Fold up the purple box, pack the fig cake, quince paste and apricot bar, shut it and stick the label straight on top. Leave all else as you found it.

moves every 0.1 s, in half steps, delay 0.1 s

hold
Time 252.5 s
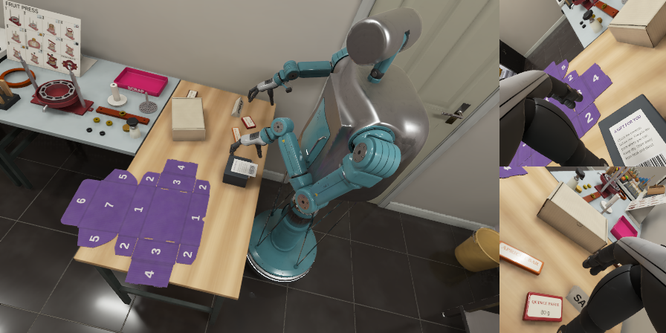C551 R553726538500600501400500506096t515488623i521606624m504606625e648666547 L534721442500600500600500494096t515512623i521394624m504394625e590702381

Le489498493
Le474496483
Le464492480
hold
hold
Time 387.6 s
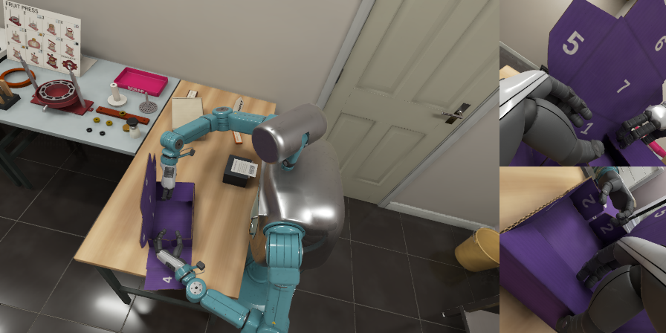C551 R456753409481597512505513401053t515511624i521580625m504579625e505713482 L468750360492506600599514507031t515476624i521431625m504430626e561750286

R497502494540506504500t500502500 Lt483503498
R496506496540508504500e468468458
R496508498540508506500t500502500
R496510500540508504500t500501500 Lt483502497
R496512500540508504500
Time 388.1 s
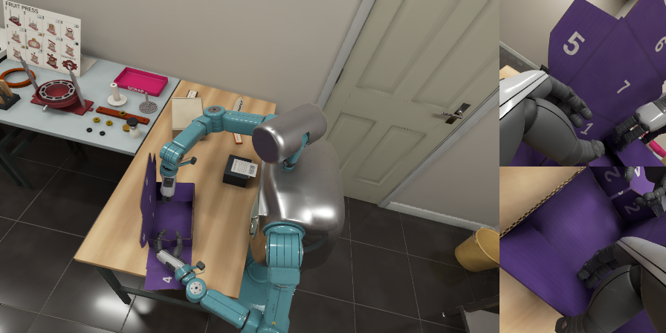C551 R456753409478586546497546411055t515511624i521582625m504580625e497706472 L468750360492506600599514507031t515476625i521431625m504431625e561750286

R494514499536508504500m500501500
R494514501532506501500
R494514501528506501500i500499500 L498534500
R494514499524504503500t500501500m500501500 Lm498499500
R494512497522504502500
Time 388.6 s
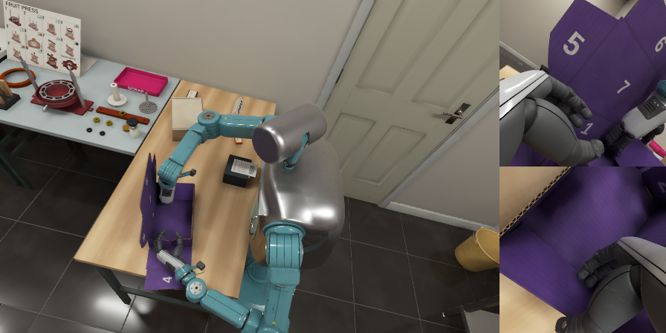C551 R456755410480569570491570429055t515511624i521581625m504581625e492703459 L469750360492506600599514507030t515476624i521431625m504431625e561750286

R494514499520504500500m500499500 Lt483502498
R494514499518504500500 Lm497499501
R494512499512502501500
R496510500508502501500
Lt483501498
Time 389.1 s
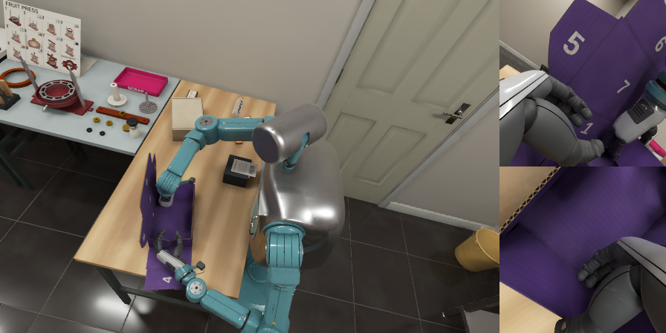C551 R456756410481557580488579440056t515509624i521580625m504580625e491702451 L469750360492506600599514507030t515475624i521431625m504430626e561750285

Rt500504500
Ri500500501
hold
Rt500508500i500498500m500499500 Lm497500499
Rt501520498i500490498m500495499
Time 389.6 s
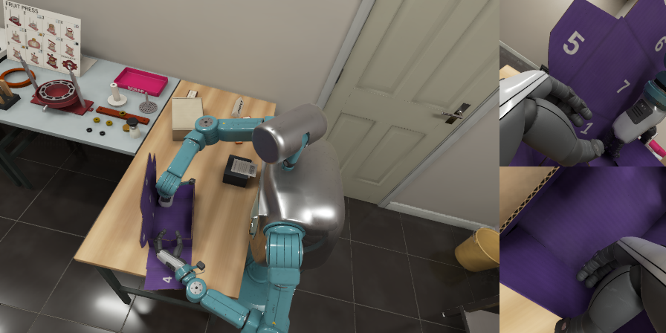C551 R456756410482557580487580441056t515509624i521579626m504580625e491702450 L469750360493506600599514507030t515475624i521431625m504430626e561750286

R496508500502500498500t502534493i499481496m500490498
R496510498t503538491i499478495m500490498
R497512494502498496500t503538490i500481495m500490498
R497516492504498496500t503534491i500488497m500493499
Rt502526495i500496500m500499501 Lm497501500
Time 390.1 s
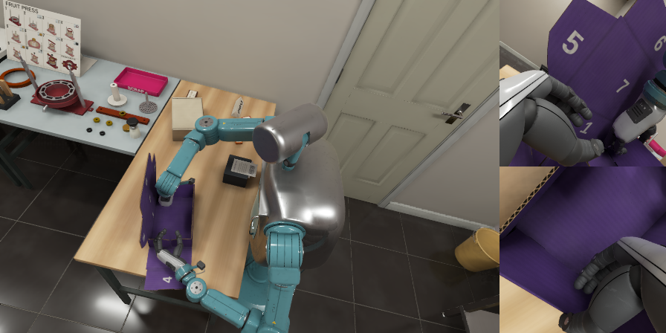C551 R456756411482555582488581443033t515517624i520562622m504567622e491702450 L469750360493507600599514507030t515475624i521431625m504430625e561750286

R499518490502500496500t502518497i500504502m500504502
Rt501513498i500507502m500506502
Rt501511499i501509502m500505501
R497514492t501510500i501508502m500504501 Lt482502498
Rt501509499i500506501
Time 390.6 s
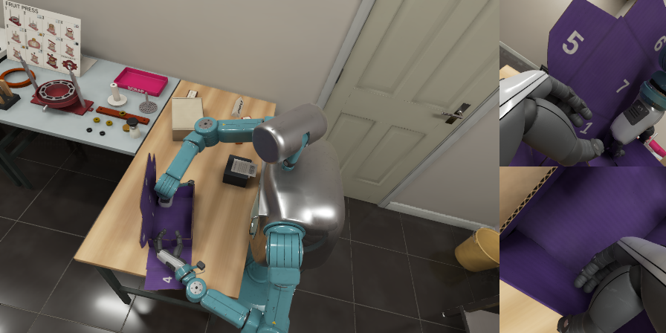C551 R456757411483553583488582445043t514512624i521568624m504571624e491702448 L469750360492506600599514507029t515475624i521431625m504430625e561750286

Rt501509500i500504501
Rt501509499i500503500m500501500 Lt482502497
R498508496496498500500t502517499i500497500m500499500
R498502500490496499500t503531494i500488497m500494498
R498496504482496500500t504544488i499479494m500489497
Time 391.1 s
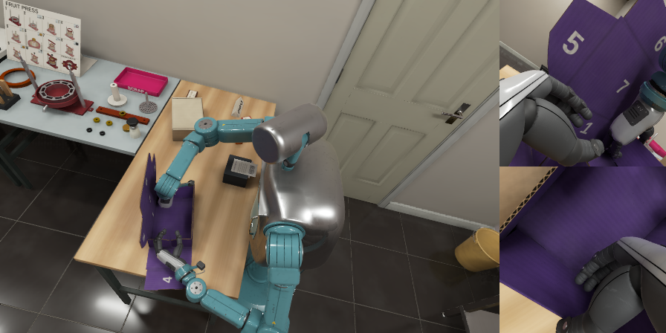C551 R456757410482554582488582443046t514511624i521572625m504573625e491703448 L469750360492506600599514507029t515475624i521431625m504431625e561750286

R497488506472494501500t505544486i499480493m500490496
R497488508466490502500t505541486i499484495m500491498 Lt482503498m498501501
R499492508463490504500t505538486i500485496m500493499
R499498506463490506500t504535486i500483494m500494499
R498506504465488506500t504532487i500481493m500494499
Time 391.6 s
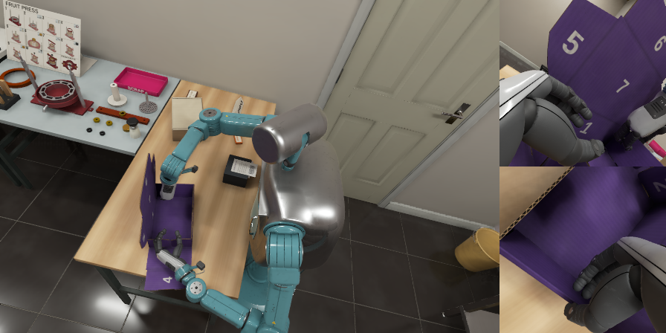C551 R456753412475573564489563423015t515530623i520560623m504560622e493703463 L468750360492506600599514507030t515476625i521431625m504431626e561750286

R498514502465488508500t503525491i500487495m500497500 Lt482503497m497501499
R498518500465488510500t502517495i500493498m500500501
R500522502465488510500t502510498i500499500m500504502e538522560
R500524502467486511500t502506499i500504502m500506502
R500526502469484511500t502503500i501506502m500505502
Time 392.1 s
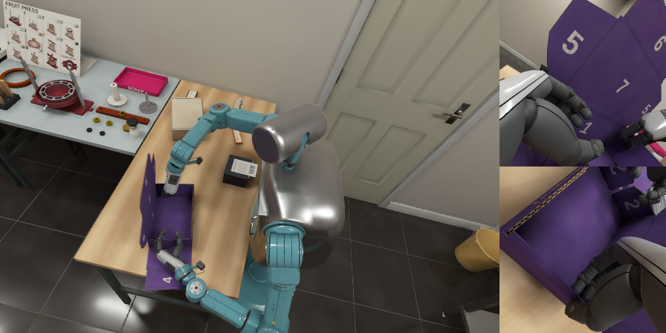C551 R456755413462586535494535407012t514531623i520557622m504560623e502707480 L468750360492506600599514507029t515475624i521431625m504431625e561750285

R500522502468484513500t501500500i501505501m500504501
R502520502466484515500t501499500i500503501
R502520502466484515500t500501500i500500501m500499501
R500520504471486511500i500498500 Lt482503498
R498516502479490508500t501504500i500496499m500498500
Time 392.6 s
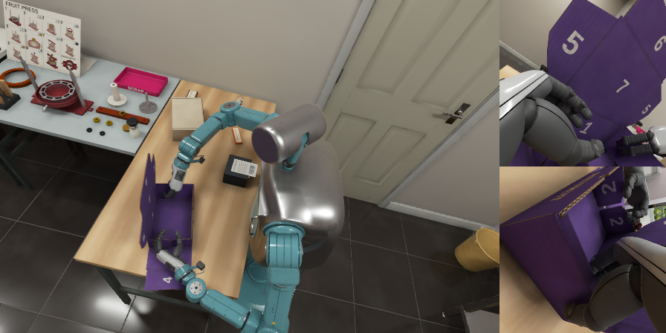C551 R456760412449586504505507400020t515528624i521563625m504564625e514714492 L468750360492506600599514507030t515476624i521431625m504431625e561750285

R498512502487494507500t501503500i500498500 Lm498500500
Rt501502500
Ri500500501
Rm500501501
Rt500501500 Lm497499499
Rt501503499i500497499
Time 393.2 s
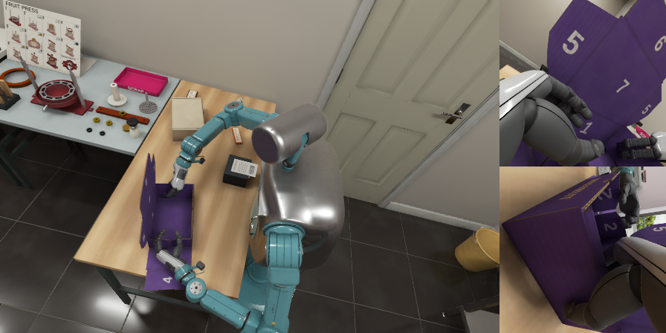C551 R456761412446584495508500400020t515528624i521563626m504563625e519716496 L468750360492506600599514507030t515476625i521431625m504431625e561750285

Rt501514496i500489496m500496498
R496506500t503527490i499481492m500491496
R496506502500498502500t505536484i499475488m501488495 Lm497499501
R496508502500498504500
R498508500498498504500t505533484i500478489m500492496
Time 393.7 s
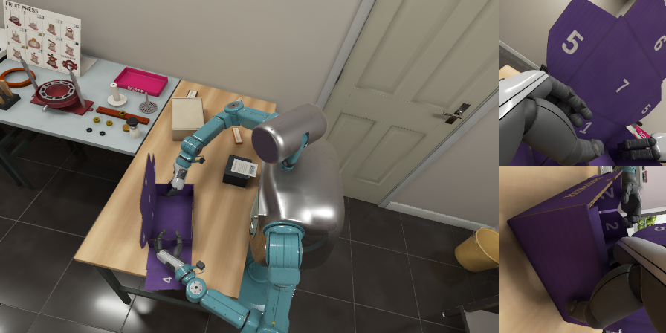C551 R456762414445583495509500400005t514535623i519555623m505556623e519716496 L468750360492506600599514507030t515476625i521431625m504431625e561750285

R498506498498498504500t506530486m500493497
R498508500498498504500
R498508500496498504500
R498510502496498504500
R498512502498498504500 Lm497500500
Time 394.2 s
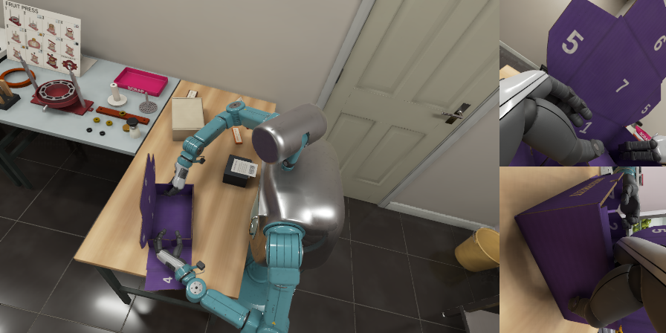C551 R456762414441581492510498401003t514537622i519555623m505556623e521716498 L468750360492506600599514507030t515476625i521431625m504430625e561750285

R498512502498498504500
R498512502 Lt482504497
hold
R498512502i500479489 Lm497501500
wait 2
R498514502502500500500t506525488i499482491
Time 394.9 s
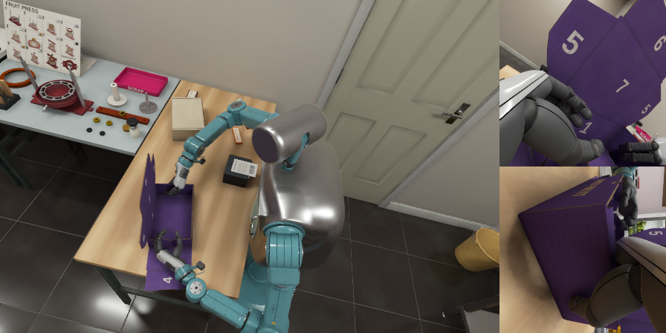C551 R456762414439579490511497401003t514538622i521555623m505556623e523717498 L468750360492506600599514507029t515475624i521431625m504431625e561750285

R498518502502502502500t505519493i499486494m500495498
R498522502504502504500t505515495i499488495m500497499
R496528502505504507500t504512496i499490496m500498499 Lt482503498
R494532499507506509500t505510497i499492496m500499499
R494530499507506509500t504508498i500492497
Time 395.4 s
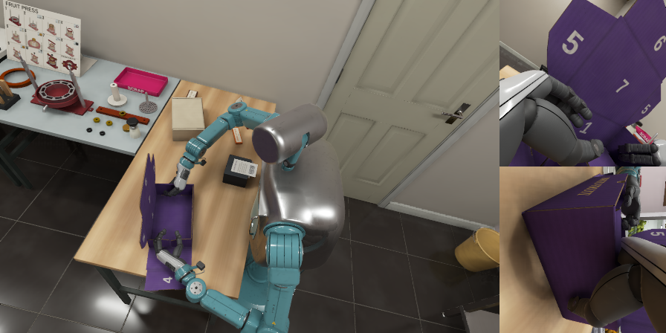C551 R456763414435576492510499401004t514537623i521555623m504557624e524718498 L468750360492506600599514507029t515475624i521431625m504431625e561750285

R494532501507506509500t502510497i500496499 Lm498500500
R494536503505504509500i500497499m500500501
R494538503505502509500t501510497i500498500
R494538503503502508500
hold
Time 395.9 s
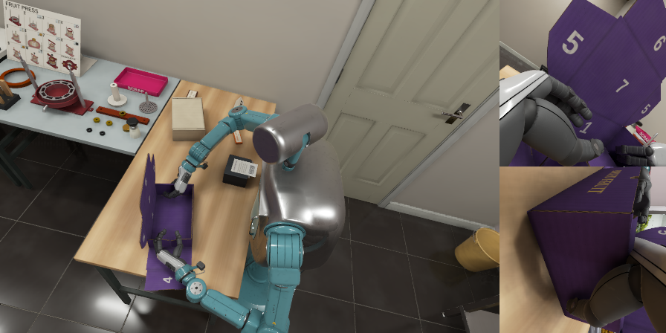C551 R455764414431572499505503400006t515535623i520555623m504557624e524722497 L469750360492506600599514507029t515475624i521431625m504430625e561750286

Rt502510497i500498499m500500499
hold
Rt502509497
R493534505m500501500
R494504499500500500500
hold
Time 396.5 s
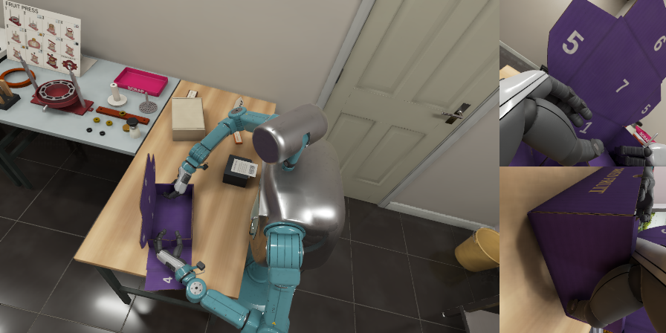C551 R456765414432573501504505400006t514535623i521555623m504557623e524723496 L469750360492506600599514507029t515475624i521431625m504430625e561750285

Rt503510497i500496499m500498500 Lt482504497
R496506500497498506500m500498500 Lm497501500
R496506500
Rt501510497 Lt482504498
R496502500500500500500
hold
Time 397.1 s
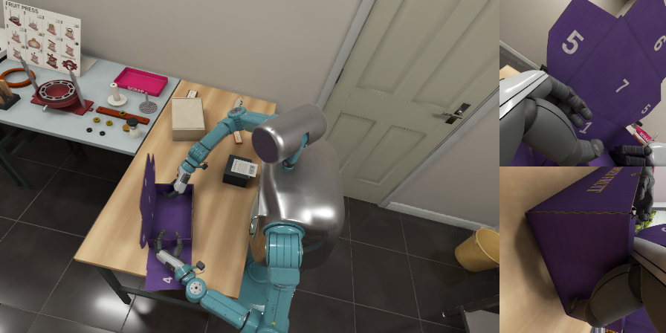C551 R455764414432573501503505400006t515535623i521555624m504557624e524723496 L468750360492506600599514507029t515475624i521431625m504431626e561750285

Ri499495498
Lt482502497
R496510500500498502500t500506499i500497499 Lm497500499
R496526502499498508500t500501500i501500500m500499500
R496536504499496512500t500499500i501501500m500501500 Lt482502498
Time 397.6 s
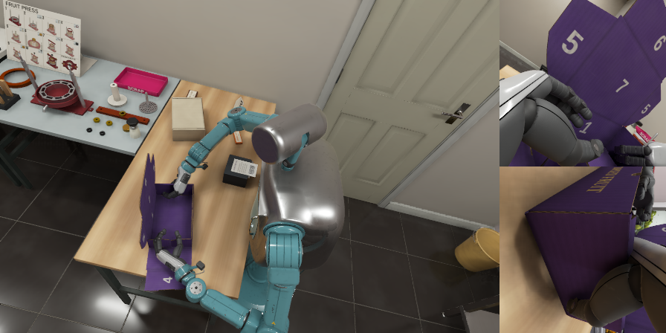C551 R455764414432573501503505400006t514535624i521555624m504556624e524723496 L468750360492506600599514507029t515475624i521431625m504431625e561750285

R497536506i500502500m500503500
Rt500500499i500503500 Lt483503498
Rt500500499i500504500m500504500 Lm498500500
Rt501494500i500509501m500509501
Rt501492500i500509501m500509501 Lm498500501
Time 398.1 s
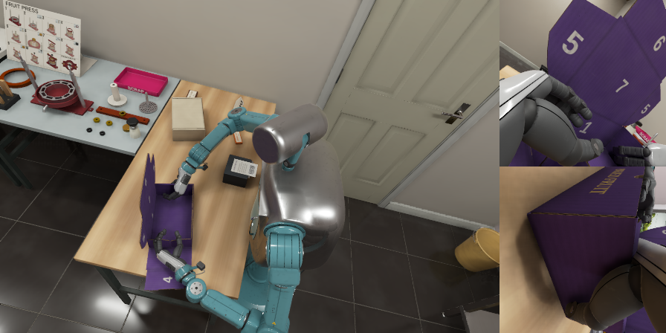C551 R455765413431573500504505400014t514530623i521559624m504560624e524723496 L469750360492506600599514507029t515474624i521431625m504431625e561750286

Rt502492500i500508501m500507501
Rt501494501i500504501
Rt501496501
R493532511 Lm497501500
R493534511
R493536511t500501500i500501500 Lm497502499
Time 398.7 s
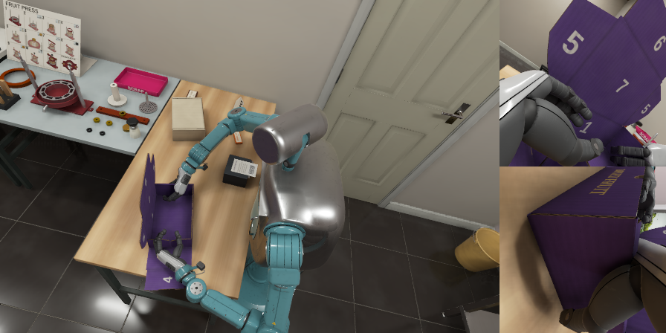C551 R455765413431573501504505400034t516520625i521569625m504569625e524723496 L469750360492506600599514507029t515474624i521431625m504430626e561750285

Rt500502500
R493538511t500502500
Rt500502500
Rt500502500 Lm498501500
Rt500502500
Rt499502500 Lt483503498
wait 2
Lm498502500
R493538511
R493540509
R493542509
R493544511t500501499
hold
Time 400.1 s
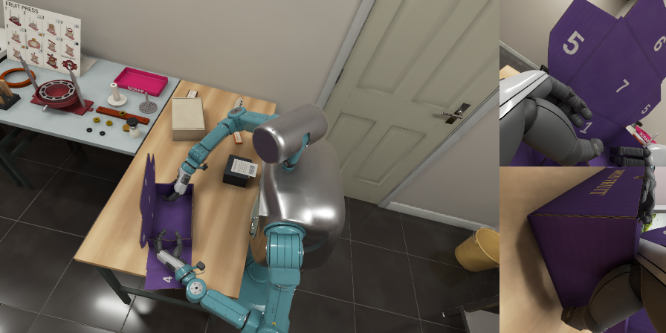C551 R456765413432573500505505400030t515524625i521570625m504569625e524723496 L469750360492506600599514507028t515474624i521431625m504431626e561750285

hold
Lm498502499
hold
Rt500500501
hold
Rt501499501
R491544511498500516500
R489544511498500518500
R489544513498500518500 Lm497501500
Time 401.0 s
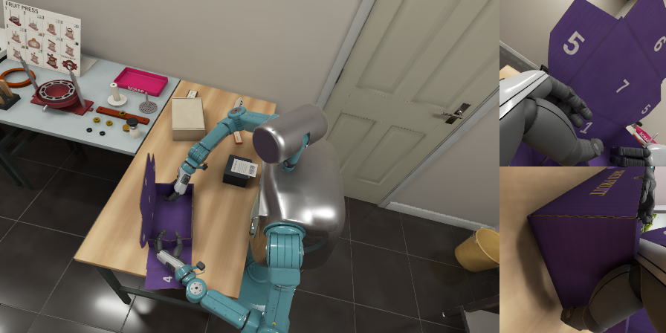C551 R456765413432573500505504400031t515523625i521570625m504569625e524722496 L469750360492506600599514507028t515474624i521431625m504431625e561750285

R489544513498500520500 Lt484504498
R486544515500502522500t500501500
R486546515498500522500
R488546515498500520500t500501499
R488548515
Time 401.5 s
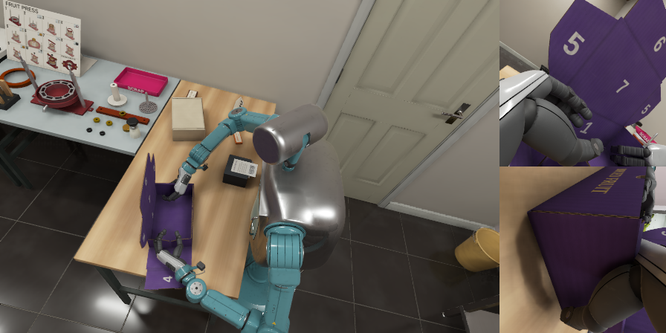C551 R455765413429570500505504400031t516523625i521570625m504569625e525723496 L469750360492506600599514507028t515474624i521431625m504431625e561750286

R488548515498500518500
Rt499501500 Lm498501500
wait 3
L496530502
L496528502501500494500
L498524502t484503498
